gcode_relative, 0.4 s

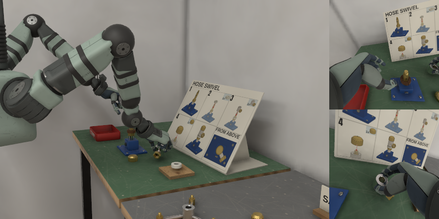R 526 -242 40, 33 41 -85, 79 -62 1, 26, tips 13 20 104, 20 58 105, 6 59 106, -9 36 47. L 512 -38 154, 8 -58 -81, -99 -13 0, 35, tips 13 -7 105, 13 -71 105, 5 -37 63, -9 -34 55. Base. Camera -289 -1190 442, 65 73 -20, 75 -66 1

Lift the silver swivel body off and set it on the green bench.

T1 G91 G1 X0.0 Y0.3 Z-14.0 A0.0 B0.0 C0.0 S11.2
T2 G91 G1 X-8.0 Y-9.3 Z-1.9 A0.2 B0.0 C-1.7 S34.3
